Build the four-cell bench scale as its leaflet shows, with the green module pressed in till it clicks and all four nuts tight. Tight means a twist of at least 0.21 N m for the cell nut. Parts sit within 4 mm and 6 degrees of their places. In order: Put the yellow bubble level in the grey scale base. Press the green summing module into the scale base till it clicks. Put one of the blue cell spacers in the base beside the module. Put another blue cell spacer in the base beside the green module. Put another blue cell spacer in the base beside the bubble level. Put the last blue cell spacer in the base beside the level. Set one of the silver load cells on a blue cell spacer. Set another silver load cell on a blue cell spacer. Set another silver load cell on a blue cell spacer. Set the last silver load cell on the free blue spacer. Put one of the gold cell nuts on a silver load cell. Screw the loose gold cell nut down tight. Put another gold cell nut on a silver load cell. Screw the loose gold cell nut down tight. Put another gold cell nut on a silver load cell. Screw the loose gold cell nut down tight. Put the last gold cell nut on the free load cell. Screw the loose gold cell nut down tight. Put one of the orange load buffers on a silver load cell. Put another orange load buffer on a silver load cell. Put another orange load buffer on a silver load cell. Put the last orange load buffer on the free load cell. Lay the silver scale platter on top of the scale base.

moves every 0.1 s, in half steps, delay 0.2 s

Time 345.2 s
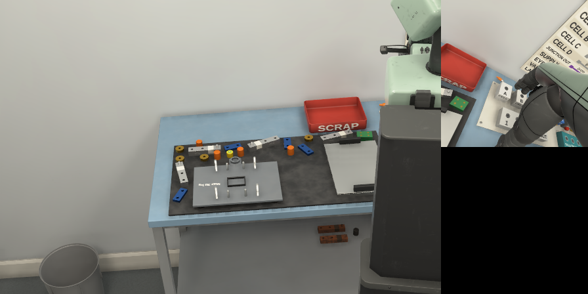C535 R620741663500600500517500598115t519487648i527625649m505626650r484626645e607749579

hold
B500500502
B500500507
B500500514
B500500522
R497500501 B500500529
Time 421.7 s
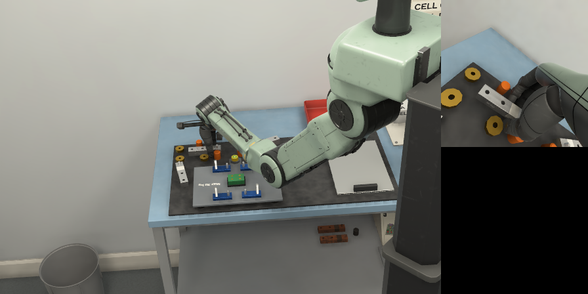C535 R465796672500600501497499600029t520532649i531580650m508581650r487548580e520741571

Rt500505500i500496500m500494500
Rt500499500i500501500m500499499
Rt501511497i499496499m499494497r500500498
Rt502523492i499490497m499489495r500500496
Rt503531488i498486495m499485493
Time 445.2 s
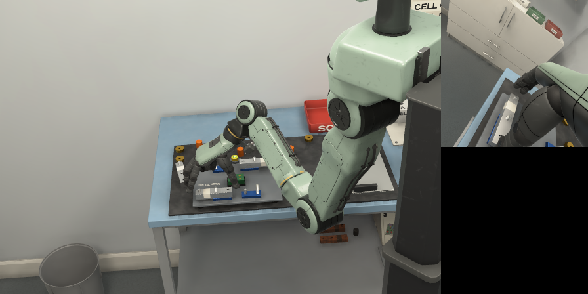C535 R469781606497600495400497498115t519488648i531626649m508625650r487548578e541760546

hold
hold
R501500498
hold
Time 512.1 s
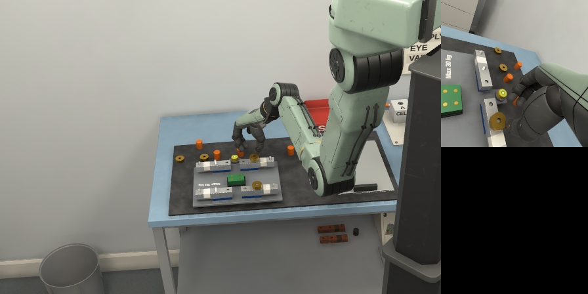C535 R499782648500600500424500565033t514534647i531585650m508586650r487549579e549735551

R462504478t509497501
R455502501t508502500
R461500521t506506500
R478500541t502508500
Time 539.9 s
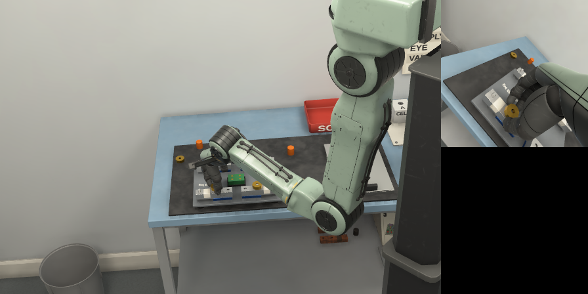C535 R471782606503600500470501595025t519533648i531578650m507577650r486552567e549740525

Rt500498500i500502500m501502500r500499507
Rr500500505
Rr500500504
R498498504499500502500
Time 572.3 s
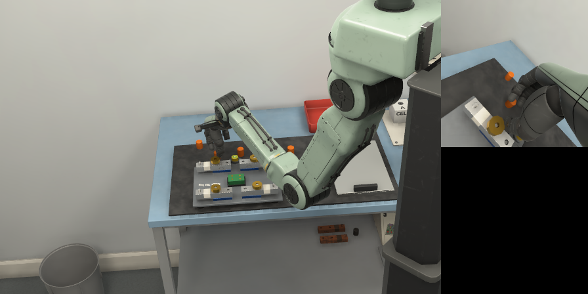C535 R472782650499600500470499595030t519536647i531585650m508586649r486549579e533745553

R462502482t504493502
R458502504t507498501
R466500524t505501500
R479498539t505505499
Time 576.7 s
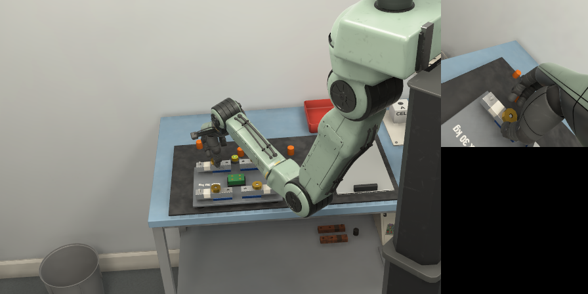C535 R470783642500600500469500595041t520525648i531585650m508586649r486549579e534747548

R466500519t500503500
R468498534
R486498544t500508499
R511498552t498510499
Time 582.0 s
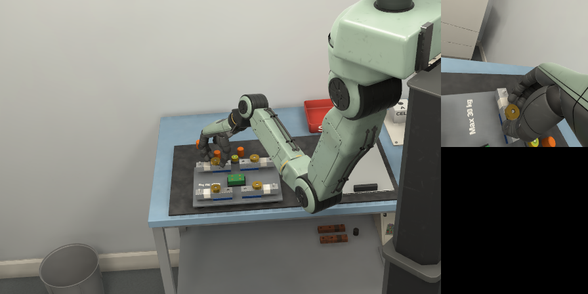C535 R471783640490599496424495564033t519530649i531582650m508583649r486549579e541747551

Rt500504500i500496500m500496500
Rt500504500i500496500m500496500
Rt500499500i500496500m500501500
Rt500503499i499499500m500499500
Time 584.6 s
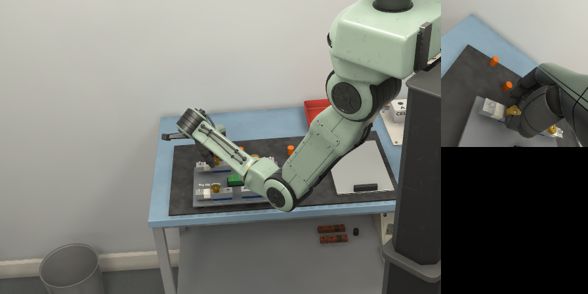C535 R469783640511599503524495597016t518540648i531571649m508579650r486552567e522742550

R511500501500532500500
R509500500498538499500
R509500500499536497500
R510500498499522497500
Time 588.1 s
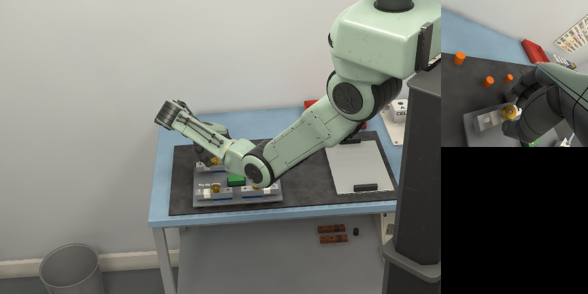C535 R470781640511599496572495569036t519528648i531584650m508584650r486549579e509731561

R503488568502468510500
R502500574502466510500
R501510572502466510500
R503526555502474510500
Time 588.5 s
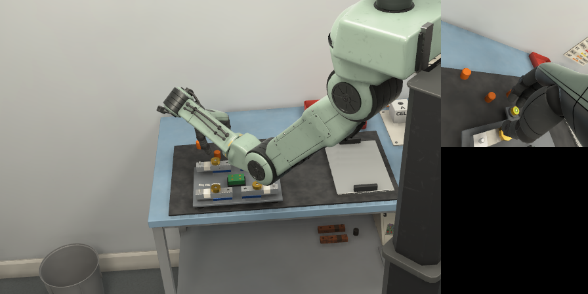C535 R470775650506600499560497580036t519528648i531584650m508584650r486549579e512731563

R502540534501484507500
R501538516503492504500
R500528504
R501516498
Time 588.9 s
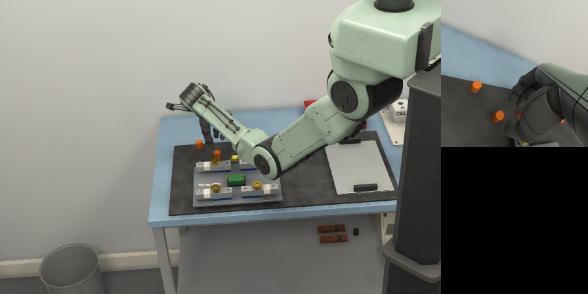C535 R470781662500600499543501590036t519528648i531584650m508584650r486549579e516731568

hold
hold
R497508501t500501500i500499500m500498500
R496518503497500501500t500502500m500499500
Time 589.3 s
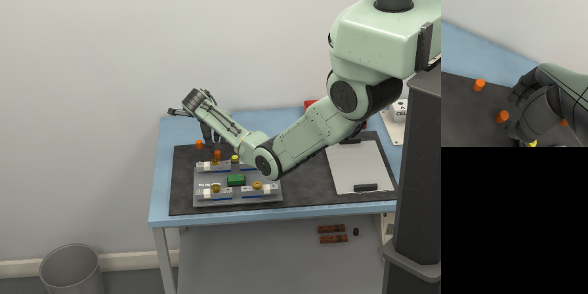C535 R470784663500600500542500591036t519528648i531584650m508584650r486549579e516731567

R497532501t501511498i499495499m500495498r500500498
R500540500500500500500t500502500i500498500m500499500r500500501
R501534498t501506499i499497499m500497499r500500499
R500520500t501512497i499494499m500493499r500500497
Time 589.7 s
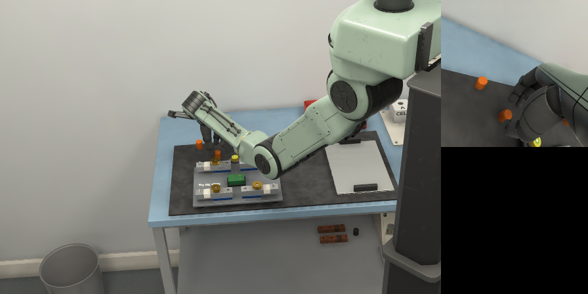C535 R470788663500600499542501591031t520532648i531582650m508582649r486549579e516731568

R500510500t500497501i500501501m500501501r500500501
hold
Rt499490502i501504501
Rt500496501
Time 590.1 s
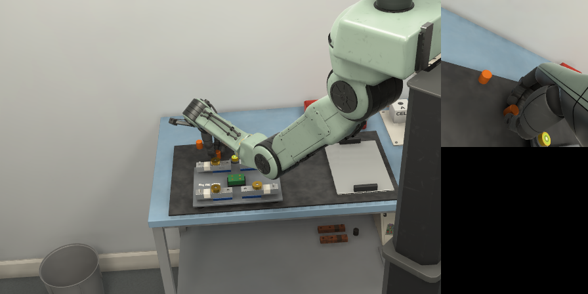C535 R470794663500600499542501591018t520540647i530577649m508577649r486549577e516731568

Rt500502500i500497500m500498500
Rt500506500i500495500m500495500
Rt500506500i500495500m500495500
Rt500505500i500494500m500495500
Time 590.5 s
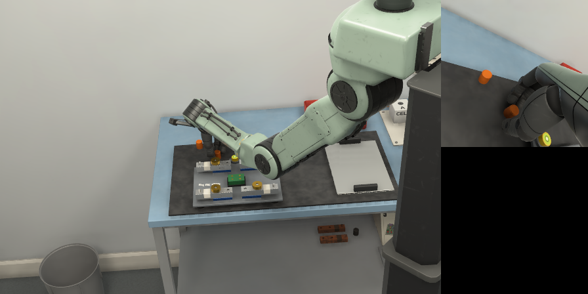C535 R470794663500600500542501591030t520531649i531580650m508581650r486549580e516731568

Rt500504500i500495500m500495500
Rt500504500i500494500m500495500
Rt499500500i500494500m500494500
Rt500505499i499497499m500498499r500500499
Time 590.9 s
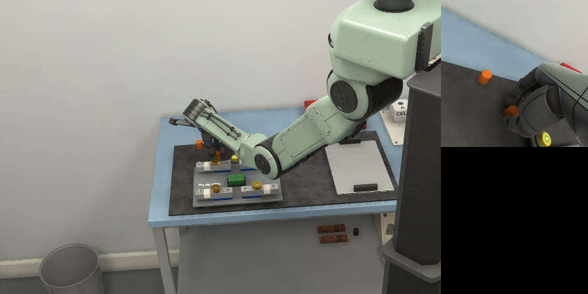C535 R470794663500600500542501591017t520538649i531573650m508574650r486549580e516731568

Rt501514496i499495498m500495497r500500497
Rt502524492i498492496m500492495r500500496
Rt502524491i498490496m499490495r500500496
Rt502523492i498488496m499489495r500500497
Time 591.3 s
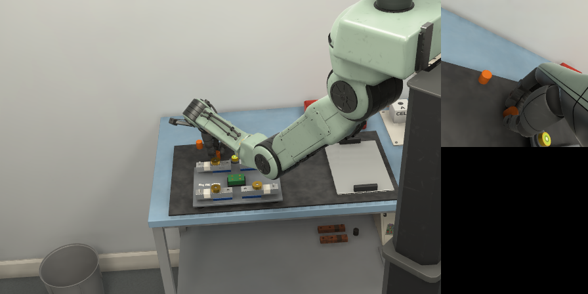C535 R470794663500600500542501591014t520538649i531571650m508572650r486549579e516731568

Rm499488495r500500497
Rr500500497
Rr500501497
Rr500501497
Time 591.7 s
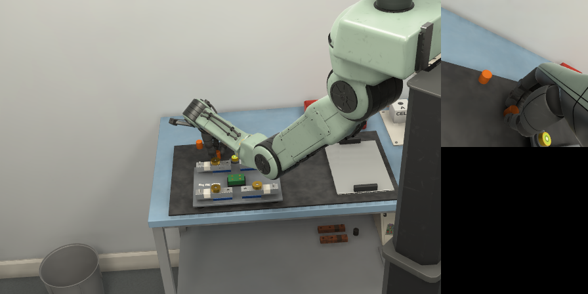C535 R470794663500600500542501591011t520541648i531571650m508572650r486549574e516731568

R499498497
R494488490500496500500r500501497
R488474479500492500500
R479452457500486500500
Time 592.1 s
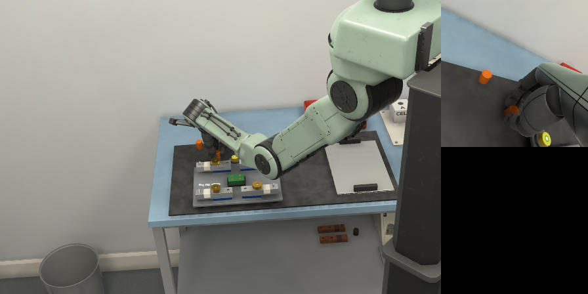C535 R470794663500600500542501591011t520541648i531570650m507572650r486550571e516731568

R469434439500482500500r500501499
R464426427500478500500
R459430423498476499500
R467460435498480499500
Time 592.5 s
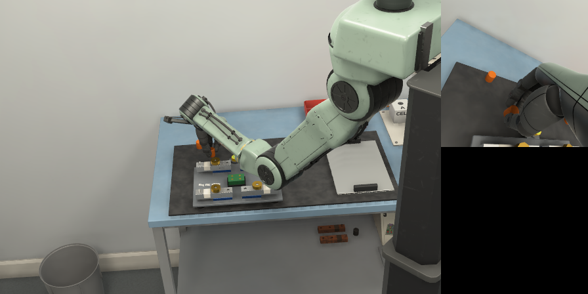C535 R466786656499600500535500594011t520541648i531570650m507572650r486551568e518735561

R479494457498486499500
R488516479498492499500
R494524493498496499500
R499516497
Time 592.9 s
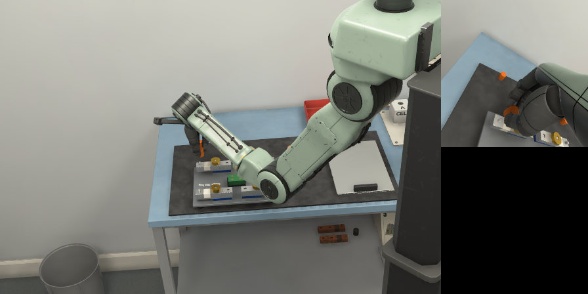C535 R458774641500600501519500598011t520541648i531570650m507572650r486551568e518739554

hold
R500500500
hold
hold
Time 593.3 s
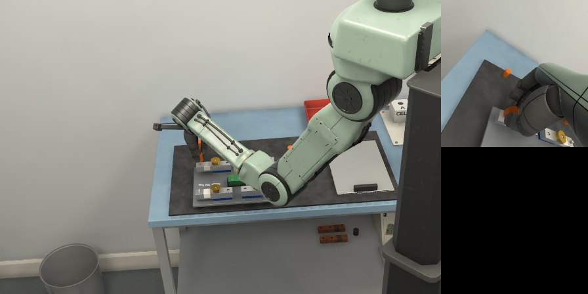C535 R458778640500600500517500599011t520541648i531570650m507572650r486551568e519740553

R500500500501500503500
R499502497502500505500
R501510498502500505500
R501516498
R500516500
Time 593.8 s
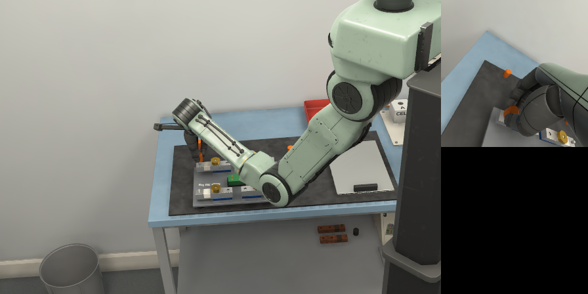C535 R457778640498600500517500599011t520541648i531570650m507572650r486551568e519741552

R500512500
R500508500
hold
hold
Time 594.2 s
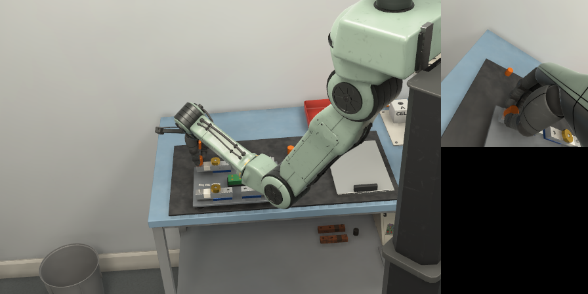C535 R457781640497600501517500599011t520541648i531570650m507572650r486551568e520741551

Rt501517494i498490496m500491496
Rt500507498i499496499m500497499
Rt500499500i500501500m500501500
hold
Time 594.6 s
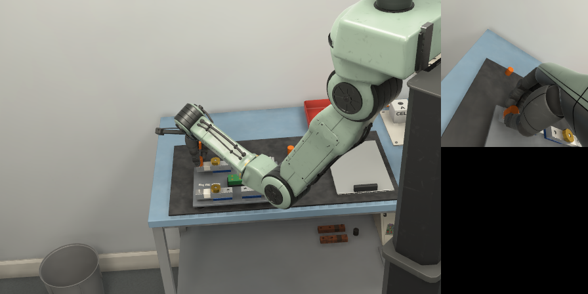C535 R457781640497600501517500599011t520541648i531570650m507572650r486551568e521741551

Ri500501500m500501500
Rt500499500i500501500
Rt500498500i500502500m500502500
Rt500493500i500508500m500507500r500499503
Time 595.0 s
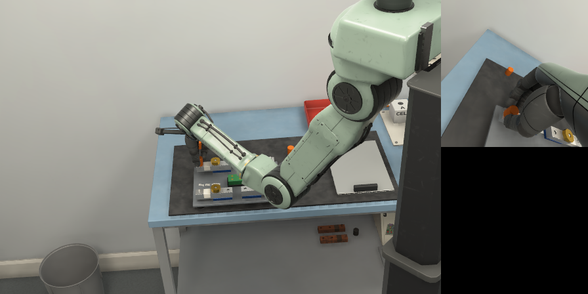C535 R457781640497600501517500599015t520539649i531572650m507574650r486551568e521741551

Rt500492500i499509500m500508500r500499506
Rt500495500i499506500m501505500r500499506
Rr500499506
Rr500499505
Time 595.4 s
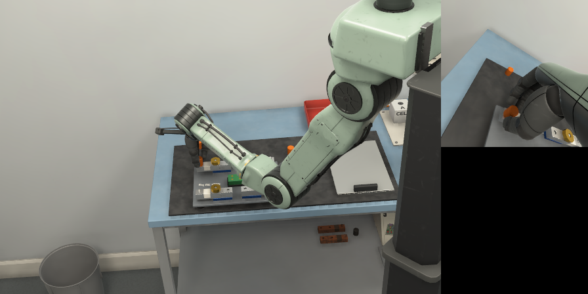C535 R457781640497600501517500599027t520533649i531579650m507580650r486550571e520741551

Rr500499505
Rr500499503
hold
hold
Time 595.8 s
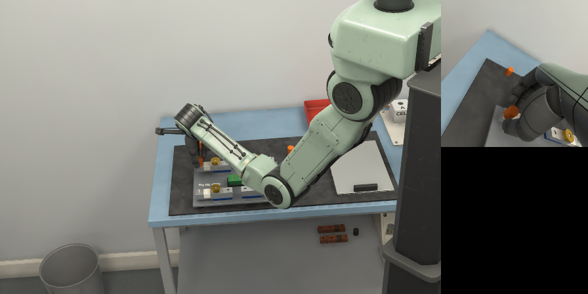C535 R457781640497600501517500599031t519531649i531581650m508582650r487549578e520741551

hold
R500490500
R500480500
R500468504500498500500
R500460513500496500500
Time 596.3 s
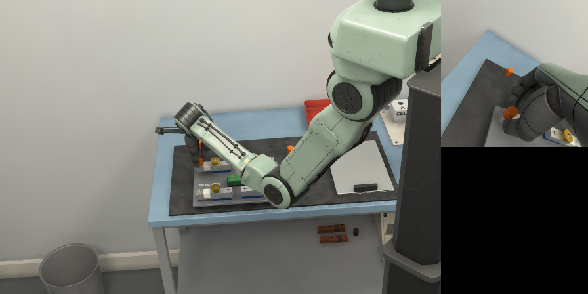C535 R457780640497600501517500599031t519531649i531581650m508582650r487548580e520741551

R498468532500490500500
R496486551499482497500
R495496575499472497500
R494500592498466499500
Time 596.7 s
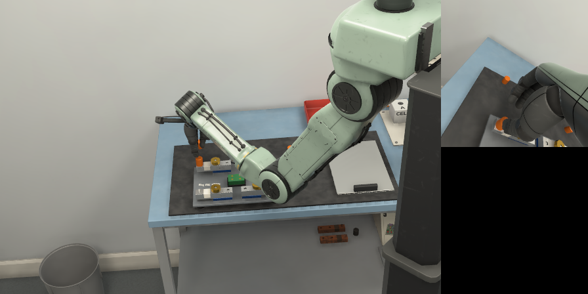C535 R457773645497600501511500599031t519531649i531581650m508582650r487548580e519739554

R493500599500464500500
R492500600503464499500
R495506590503466499500
R495516575502472501500
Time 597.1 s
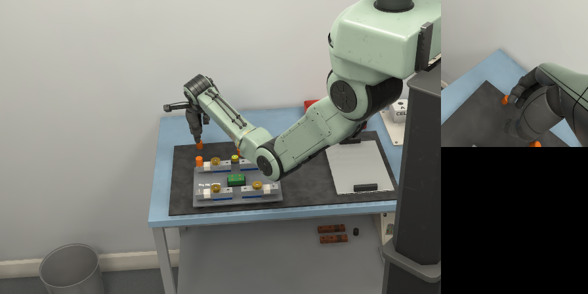C535 R456773665500600499485501599031t519531649i531581650m508582650r487548580e517732567

R497534554502480501500
R498548532502488501500
R500546513
R499532502
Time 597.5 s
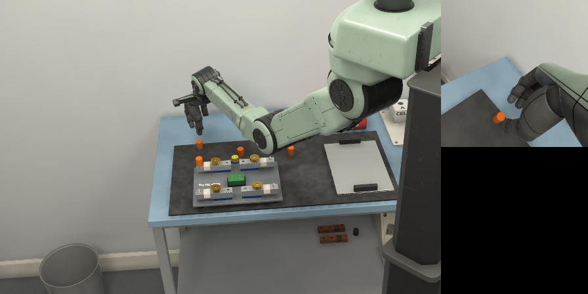C535 R455779679501600499467502594031t519531649i531581650m508582650r487548580e516721580

R498516499
hold
hold
R500508500502498501500
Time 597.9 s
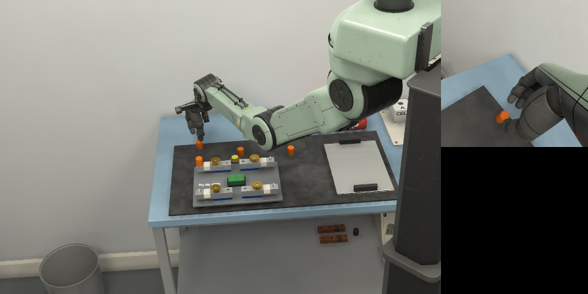C535 R455785680501600499466501594031t519531649i531581650m508582650r487548580e516719582

R498516499
R501530498
R500536500
R500532500
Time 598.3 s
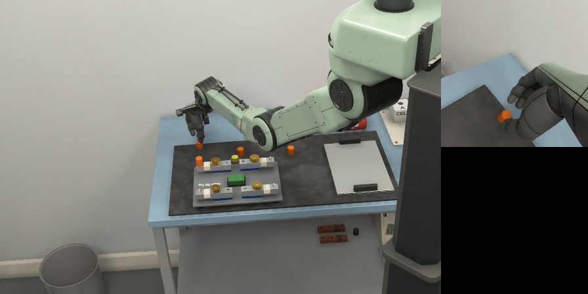C535 R455787680500600500465500594031t519531649i531581650m508582650r487548580e516719582

R500520500
R501510498
hold
hold
